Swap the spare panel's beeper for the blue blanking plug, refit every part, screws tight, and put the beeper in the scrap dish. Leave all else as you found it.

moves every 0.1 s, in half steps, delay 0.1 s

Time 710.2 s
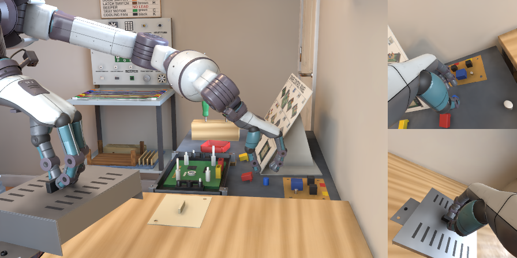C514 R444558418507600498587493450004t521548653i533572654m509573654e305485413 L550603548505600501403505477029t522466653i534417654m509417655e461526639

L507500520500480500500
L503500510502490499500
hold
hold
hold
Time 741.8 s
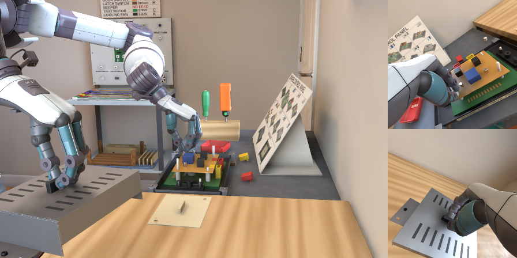C514 R444558418507600498587493450004t521548653i533572654m508573654e305485413 L492598584507600499402507516000t521452653i534434655m509432654e443519701

Lt501499499i500498500m500499500
Lt501507500i501489501m500494500
Lt501512500i501486501m500490500
Lt500512501i500488500
hold
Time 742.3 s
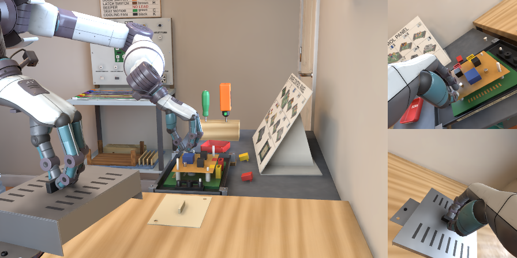C514 R444558417507600498587493450004t521548653i533572654m508573654e305485413 L492598584507600499402507516007t522455653i534428655m509427654e443519701

Lt500503501
hold
L501502502
L503506500500500503500
Rt506529488i497482492 L504512502501500507500
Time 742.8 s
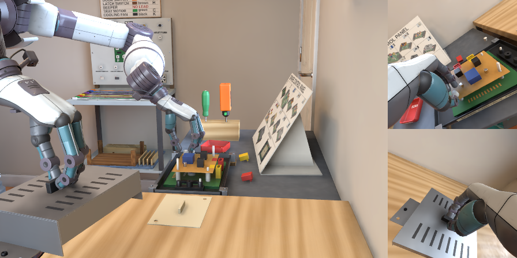C514 R444558417507600498587493450004t521548653i533572654m508573654e305485413 L492598584507600499402507516021t521463654i534422654m509422654e443519701

L503514500
L503512500m500499500
hold
hold
hold
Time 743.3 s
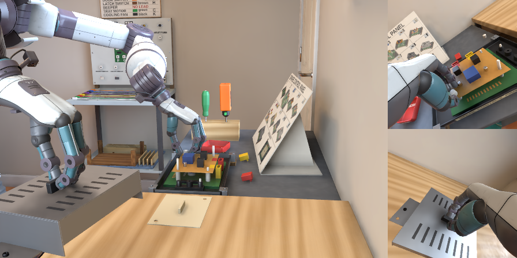C514 R444558417507600498587493450004t521548653i534571654m508573654e305485413 L493601584504600499401504516021t521463654i534422654m509421654e443520700

Lt500495499i500503500m500503500
Lt500493499i500504500m500504500
Li500505500m500504500
Lt500496500i500505500m500504500
Lt500502500i500505500m500504500
Lt500502500i500505500m500504500
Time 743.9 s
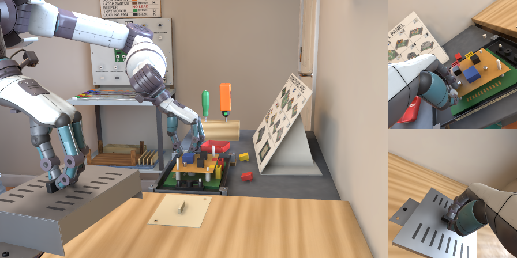C514 R444558417507600498587493450004t521548653i534571654m508573654e305485413 L492601584504600499401504516012t521458653i534427655m509426654e443520700

Li500505500m500504500
Li500500499m500504500
Li500499500m500504500
Lm500505500
Lt500496499i499503499m500501499
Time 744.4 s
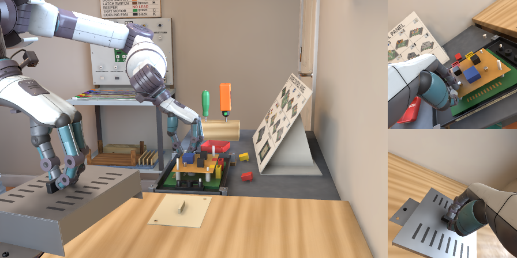C514 R444558417507600498587493450004t521548653i534571654m508573654e305485413 L493601584504600499401504516009t521460653i534429654m509432654e443520700

Lt501492498i499505498m500502498
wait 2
L498498501t501492498i499504499m499503499
L498494501i499505499
L500492500
Lt500491498i499507498m500504498
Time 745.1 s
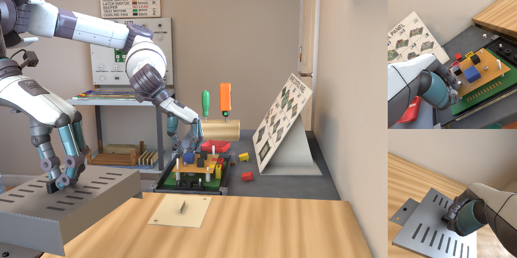C514 R444558417507600498587493450004t521548653i534571654m508573654e305485413 L492600584504600499401504516006t522457653i534430655m508433654e443520701

Lt500490497
Lt501488496i498507497
Lt501487496i498508497m500504498
Lt500494498i499504499m500502499
Lt500501500i501500500m499500500
Li500499500m500499500
Lt500501500
Li500499500m500498500
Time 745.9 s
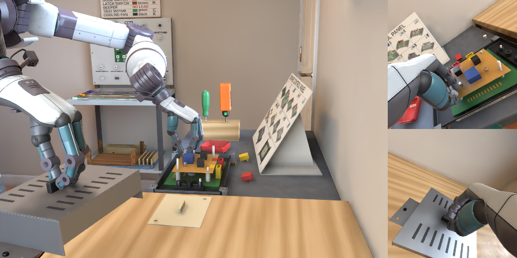C514 R444558418507600498587493450004t521548653i534571654m508573654e305485413 L493600584504600499401504516008t521459653i534430655m508433654e443519701

Lt500501500i500498500m500498500
Lt500505500i500494500m500494500
Lt500509500i500490500m500487500
Li500490500m500487501
Lt500504500
hold
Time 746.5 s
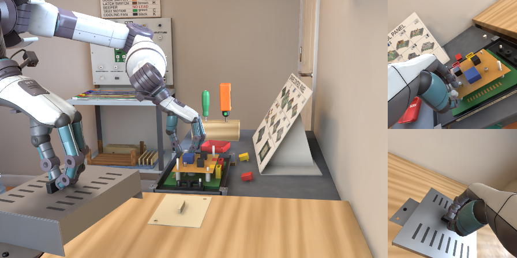C514 R444558417507600498587493450004t521548653i534571654m508573654e305485413 L493600584504600499401504516026t521467653i534420655m508421654e443519701

Lt500499500
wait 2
L498490501
L498476501e504484502
L503458495e509474498
L510442487e512470492
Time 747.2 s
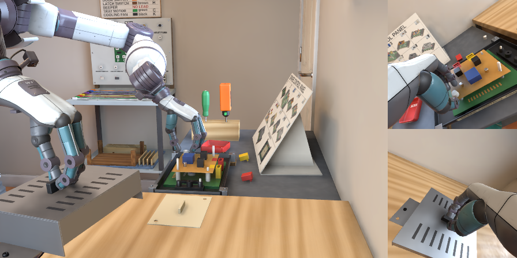C514 R444558417507600498587493450004t521548653i534571654m508573654e305485413 L492598584504600499401504516029t521467653i534417655m508418654e443518701

L524442467e522474473
L542464441e537488445
L558488420e548500420
L566502410e549506409
L568506411e543508406
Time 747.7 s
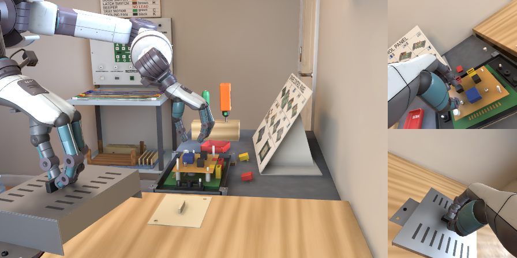C514 R444558418507600498587493450004t521548653i534571654m508573654e305485413 L500588573503600499401503516029t521467653i534417655m508418654e450514691

L567510409e539512404
L566512410e534512401
L566516410e528514400
L567516409e524514398
L567522409e520516397
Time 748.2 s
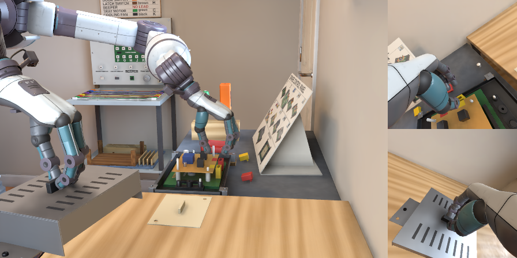C514 R444557418507600498587493450004t521548653i534571654m508573654e305485413 L517590550503600500401503516029t521467653i534417655m508418654e460516666

L567522409e514516393
L568518411e509512390
L562524416e503516392
L554538425e497522400
L540546445
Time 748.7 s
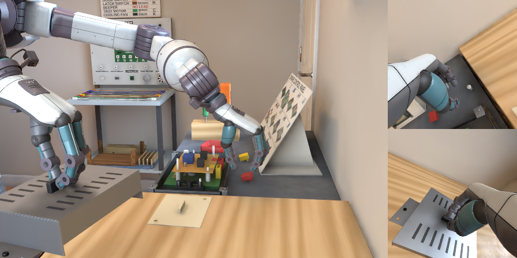C514 R444558417507600498587493450004t521548653i534571654m508573654e305485413 L534596527502600500401502516029t521467653i534417655m508418654e463519638

L524544472
L509532492
L503516503
hold
hold
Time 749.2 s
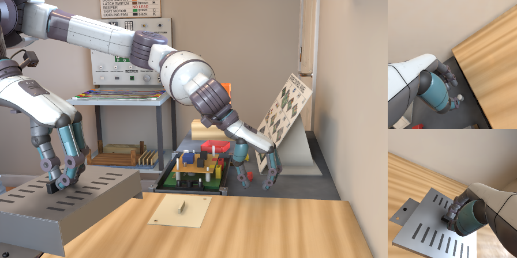C514 R444558417507600498587493450004t521548653i534571654m508573654e305485413 L539605519503600499401503516029t521467653i534417655m508418654e462524626

hold
hold
hold
hold
L500510500
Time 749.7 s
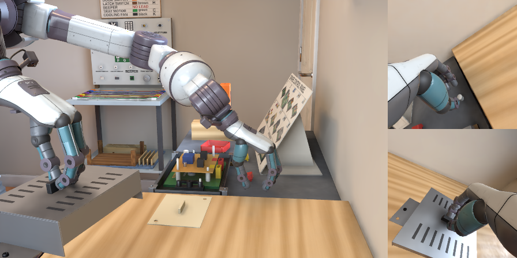C514 R444558417507600498587493450004t521548653i534571654m508573654e305485413 L539605519504600499401504516029t521467653i534417655m508418654e462524627

L499524498
L499540498
L499544498
L499538498e495514488
L500530500500500500500
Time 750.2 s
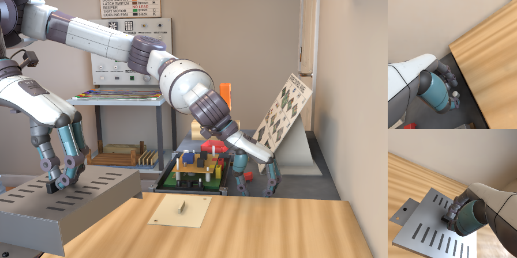C514 R444558417507600498587493450004t521548653i534571654m508573654e305485413 L539613519503600499401503516029t521467653i534417655m508418654e460528625

L501514502
hold
hold
Lt501501501
Lt501500501i500502500m501502500
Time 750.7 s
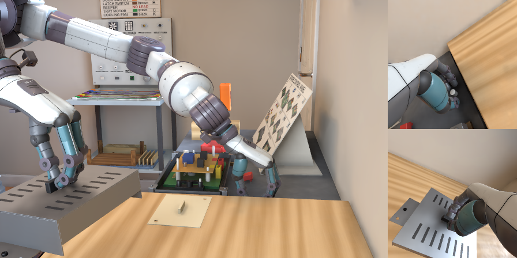C514 R444558418507600498587493450004t521548653i534571654m508573654e305485413 L539614519503600499401503516028t521466653i534417655m508418654e460529624

Lt501496501i500506500m501505500
hold
Lt501495500i500506500m500505500
Lt501493500i499506500m500505500
Li500506500m500505500
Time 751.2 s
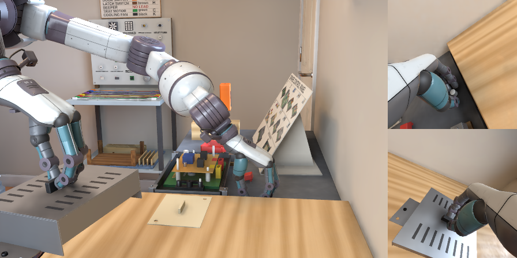C514 R444558418507600498587493450004t521548653i534571654m508573654e305485413 L539614519503600499401503516021t521465654i534424655m509423655e460529624

Lt501492499i500506500m500505500
Lt501490499i500506500m500505500
Lt501490499i500506500m500505500
Li500506500m500505500
Lt501495498i500502499m500501499
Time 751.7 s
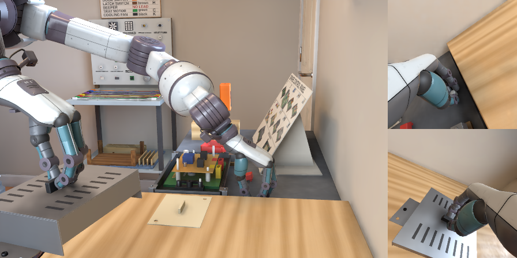C514 R444557418507600498587493450004t521548653i534571654m508573654e305485413 L539614519503600499401503516008t521460655i534432655m509430655e460529624

Lt501490497i499503498m499503498
Lt502484495i498505497m499504497
Lt502481494i498506497m499506497
L503508503t502482495
L503496503
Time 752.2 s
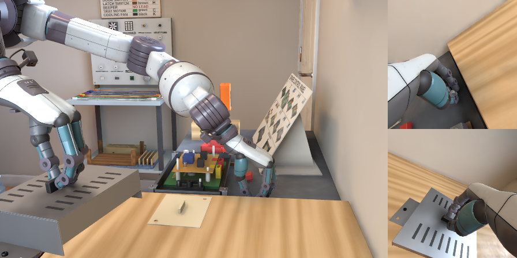C514 R444558418507600498587493450004t521548653i534571654m508573654e305485413 L539614519503600499401503516005t521457653i534434654m509431654e460529624

L503478503t502484496i498507498
L495452507m500507497
L483432514i498509497e513464537
L462430535e515462564
L442434555e510464586
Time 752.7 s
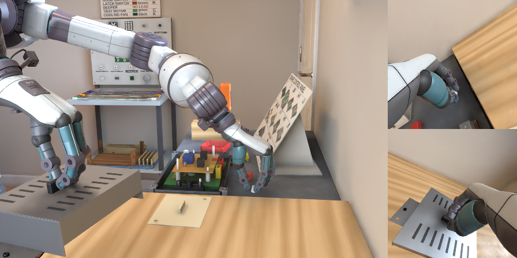C514 R444558417507600498587493450004t521548653i534571654m508573654e305485413 L537604521504600499401504516004t521456654i534433655m509431654e461525628

Ri496481491m500489495 L428444566e505472598
L426442568e501470597
L420454570e495476593
L420462570e491480589
L428486564e488492576
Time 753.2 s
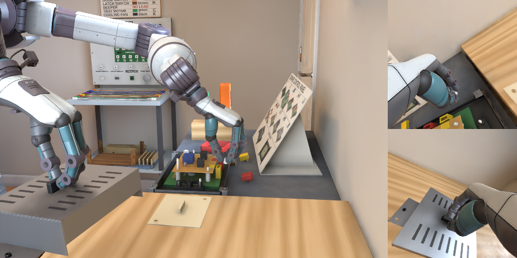C514 R444558418507600498587493450004t521548653i534571653m509573654e305485413 L519590537505600499401505516004t521456654i534433655m509431654e462518652

L440516553e485506557
L465536533
L486536512
L496528501
hold
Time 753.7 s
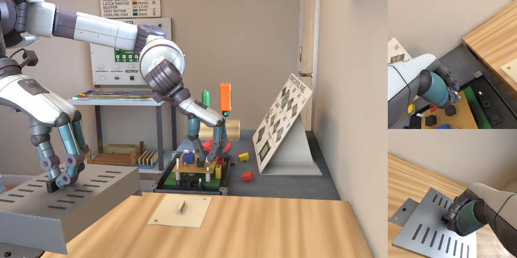C514 R444558418507600498587493450004t521548653i534571653m510573654e305485413 L509595547504600499401504516004t521456654i534433655m509431654e459519665

Lt501485495i498508497
hold
hold
hold
L498506501498500501500
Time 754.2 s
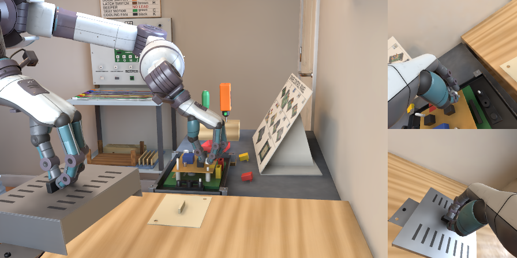C514 R444557418507600498587493450004t521548653i534571653m510573654e305485413 L509595547503600499401503516004t521456654i534433655m509431654e459520664

L498510501
L498512501
L500510500
L500510500
L500512500
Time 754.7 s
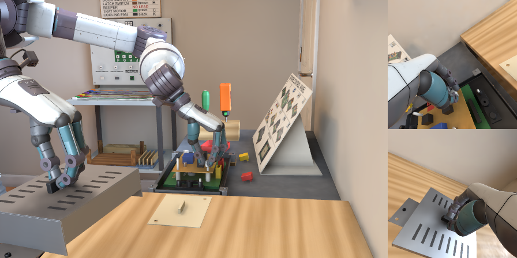C514 R444558418507600498587493450004t521548653i534571653m510573654e305485413 L508597547503600499401503516004t521456654i534433655m509431654e459521664

L500512500
L498512501
hold
hold
L500500500
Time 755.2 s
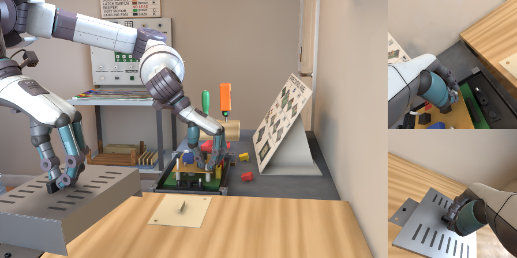C514 R444558417507600498587493450004t521548653i534571653m510573654e305485413 L508600547503600499401503516004t521456653i534433655m509431654e458523664

hold
Lt500489497i498506498m499505498
Lt500496499i499502499m500502499
Lt500501500i500499500m500499500
hold
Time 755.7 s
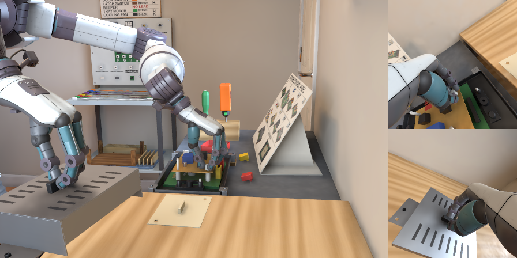C514 R444558417507600498587493450004t521548653i534571653m510573654e305485413 L508600547503600499401503516005t521457654i534432655m509430655e458523664

Lt500501500i500499500m500499500
Rt507530487i496482492 Li500499500m500499500
Lt500503500i500497500m500497500
Lt500504499i500493499m500495499
Lt500503499i500492499m500495499
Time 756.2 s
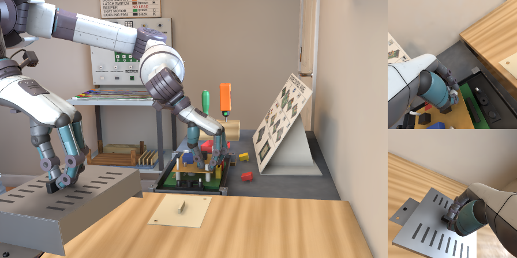C514 R444558417507600498587493450004t521548653i533571654m509573654e305485413 L508600547503600499401503516011t521460654i534430655m509427655e458523664

Lt501500500i499495500m500498500
Lt501498500i499499500
L500498500
Li500501500
L498494501500500497500t500499500
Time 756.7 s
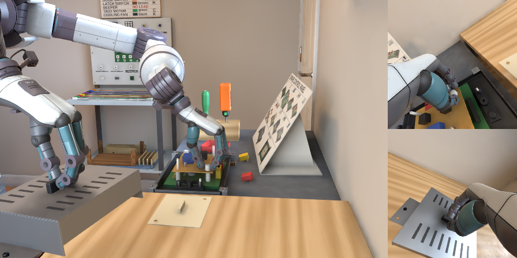C514 R444558417507600498587493450004t521548653i533571654m509573654e305485413 L508600547503600499401503516015t522460653i533424654m509424654e458523664

L496492501499500493500e503492503
L497492503499500493500e503494503
hold
hold
hold
hold
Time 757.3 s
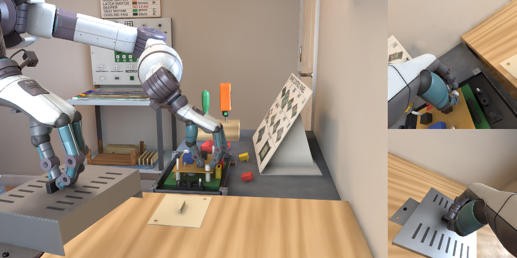C514 R444558417507600498587493450004t521548653i533571654m509573654e305485413 L508598547507600498402507516014t522459653i534424654m509424654e459522665

Lt500499500i500501500m500502500
Lt500495500i500505500m500505500
hold
Lt500495500i500505500m500505500
Lt499500500i500505500m500505500
L500500500i500505500m500505500
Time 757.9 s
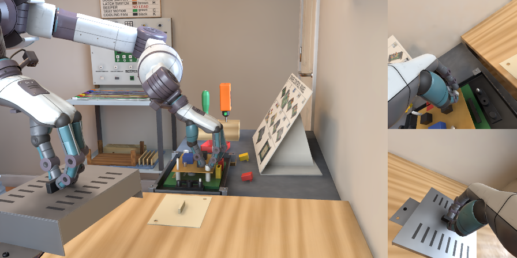C514 R444558417507600498587493450004t521548653i533571654m509573654e305485413 L508598547506600498402507516005t522455653i534429655m509430654e459522665

Lt500499500i500501500m499500500
Lt501494498i499501499m499500499
L500502500t501491498m500500499
Ri497483493 L500508500t501493498i499502499m500502499
L500512500i500503499
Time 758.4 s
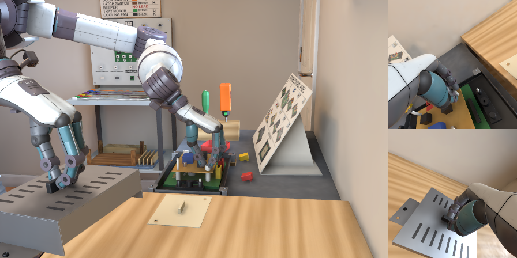C514 R444558417507600498587493450004t521548653i533571654m509573654e305485413 L508598547506600498402507516002t521454653i533430655m509432654e459522665

L500518500
L500522500
L500524500i499503499
L500524500
L501516502
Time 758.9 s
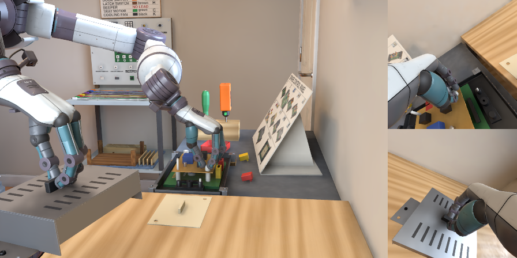C514 R444557418507600498587493450004t522548653i532572654m509573654e305485413 L508599547507600498402507516002t521455653i534431654m509433653e458523665

L501508502
L501502502
L500496500
L500494500
hold
hold
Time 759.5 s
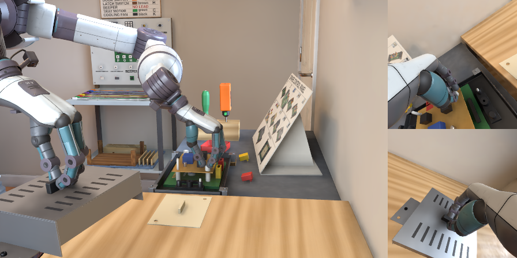C514 R444558417507600498587493450004t522548653i532572654m509573654e305485413 L508598547506600498402507516001t521454653i533432654m509433654e459523665

hold
Lt500499500i500499500
Rt506529488
Lt500502500i500497500m500497500
Lt500507501i501492501m500492501
Lt500511501i501490501m500489501
Lt500511501i500491501
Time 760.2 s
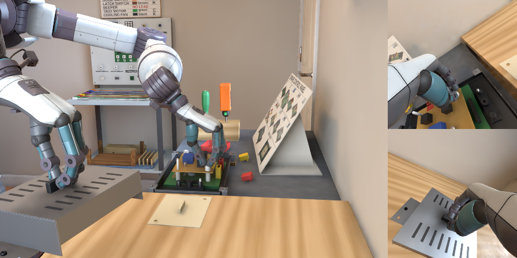C514 R444558417507600498587493450004t521548653i532572654m509573654e305485413 L508598547506600498402507516001t522452652i533431654m509431654e459522665

Lt500506500i500495500
hold
hold
L501502502
L501506502501500504500e502494496
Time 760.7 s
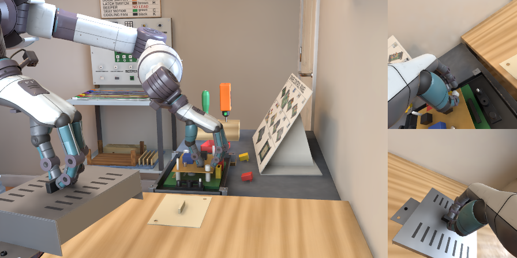C514 R444558417507600498587493450004t521548653i532572654m509573654e305485413 L508598547506600498402507516020t522462653i534422654m509422654e459522665

L504512502501500507500e502494493
L503512500
L501514502
hold
hold
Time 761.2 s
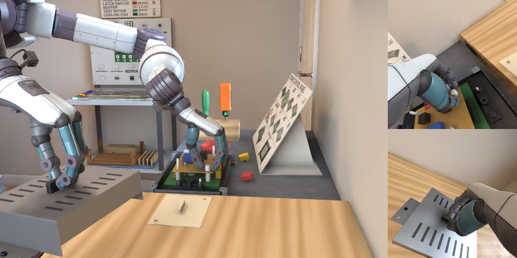C514 R444558417507600498587493450004t521548653i532572654m509573654e305485413 L508600547503600499401503516020t522462653i534422654m509422654e459522664

L500504500
hold
Lt500499500i500501500m500502500
Lt500496500i500504500m500505500
hold
Li500504500m500505500
Lt500496500i500504500m500505500
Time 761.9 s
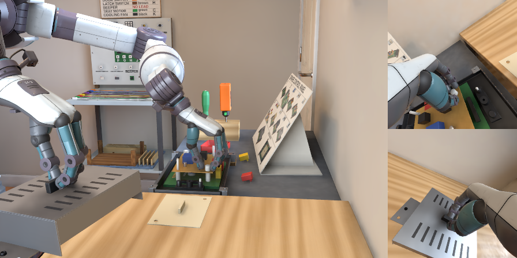C514 R444558418507600498587493450004t521548653i532572654m509573654e305485413 L508600547503600499401503516014t521460653i534425654m509427655e459522664

Lt500496500i500504500m500505500
Lt500496500i500504500m500505500
Lt500495500i499500500m500505500
Lt500497499i499501499m500501499
Lt501491497i499504498m500503497
Lt501487495i499507497m500505496
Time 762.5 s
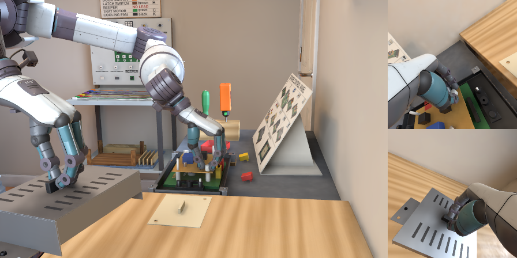C514 R444558418507600498587493450004t521548653i532572654m509573654e305485413 L508600547503600499401503516007t521458654i533428654m509432655e459522664

Lt501486496i499507498
Rt505529488i499483493m498488495 L501502502
L501498502m499505498
L503494500
L503492500
Ri496485494
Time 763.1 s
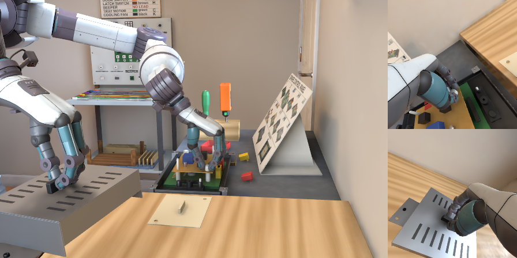C514 R444558417507600498587493450004t522548653i535571654m508573654e305485413 L508600547503600499401503516005t521456653i533429654m509433654e459522664

hold
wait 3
Lt500493498i499503499m500501499
Lt500499500i500499500m500500501
Lt500501500m500499500
Li500499500
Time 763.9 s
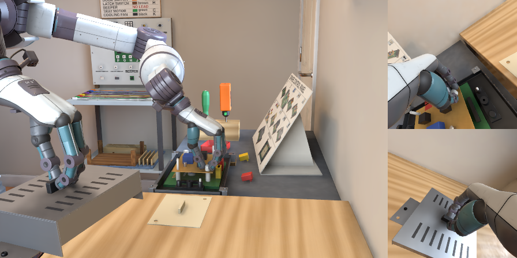C514 R444558417507600498587493450004t522548653i534572654m508573654e305485413 L508600547503600499401503516006t521457653i533428654m508433654e459522664

Lt500500499i500499500m500499499
L500500500501500502500t500500499m500498500
Lt500504499i500495500m500494500
Lt500508500i500492500m500488501
Lt500510500i500491500m500487501
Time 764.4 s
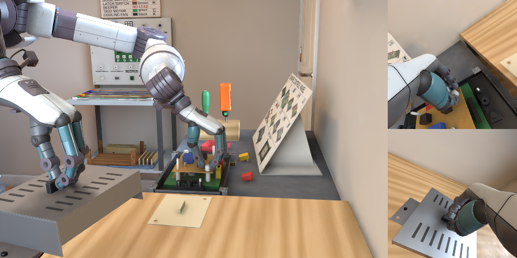C514 R444558417507600498587493450004t521548653i534572654m508573654e305485413 L509599547503600499401503516011t521460653i533426654m508431654e459522664

Lt500505500
hold
Lt500499500
hold
Lm501499500
L498488501
L498470501
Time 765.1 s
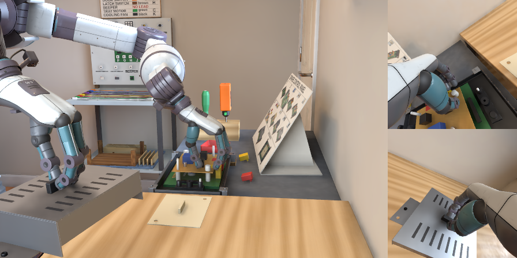C514 R444558417507600498587493450004t522548653i534572654m508573654e305485413 L509600547503600499401503516029t521467653i534417654m509418655e459522664

L500454500
L500452500e505472503
L500462500e505474503
L500480500
hold
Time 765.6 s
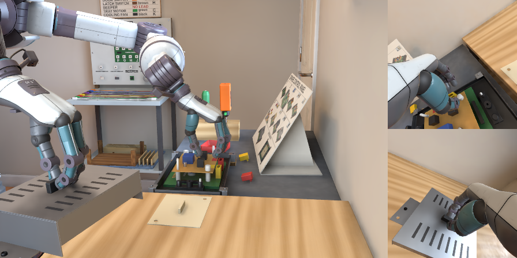C514 R444557417507600498587493450004t522548653i534572654m508573654e305485413 L509590547503600499401503516030t521467653i534417654m509417655e460517665

hold
hold
hold
Lt500501501i500498501m499501499
Rt504529488i497483493 Lt500511502i499486503m498510493
Lt500527503i495470503m498523473
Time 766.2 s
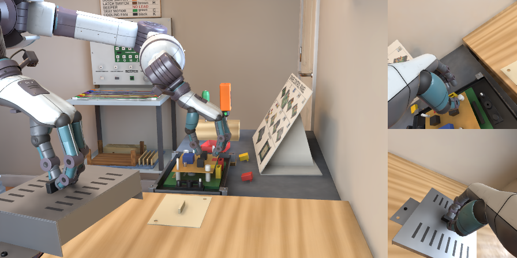C514 R444558417507600498587493450004t521548653i534572654m508573654e305485413 L508590547503600499401503516031t521468653i534416655m509418654e460516665

Lt500538500i490462499m499525454
Lt500536497i492469496m499518453
Lt500523496i495481495m501506466
Li497492497m501502488
Li497497499m501500493
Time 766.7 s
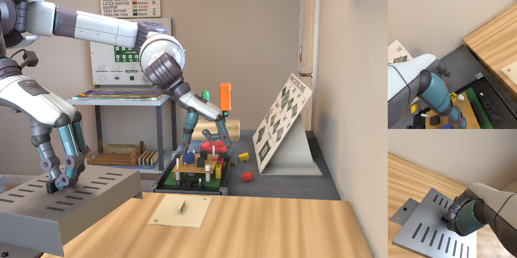C514 R444558417507600498587493450004t521548653i534571654m508573654e305485413 L509590547503600499401503516082t521512652i524372654m508446597e460516665

hold
L501490502t500496501i498503501
L501474504t500492501i499507501
L506462513500508497500t501490501i500511501
L513464528503520495500t500489500i500511500
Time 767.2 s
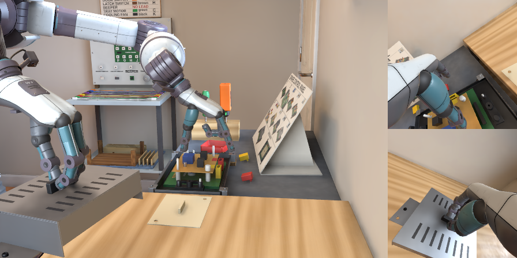C514 R444558417507600498587493450004t521548653i534571654m508573654e305485413 L509586547503600499401503516076t521508653i521377654m508446593e460516666

L521476543505532496500t500489500i500510500
L528488552506538495500t500489500i500510500e483470564
L532498557506540495500t500489500i500511500e480472566
L532504557505540493500t500489500i500511500e478476563
L531508558503540495500t500489500i500511500
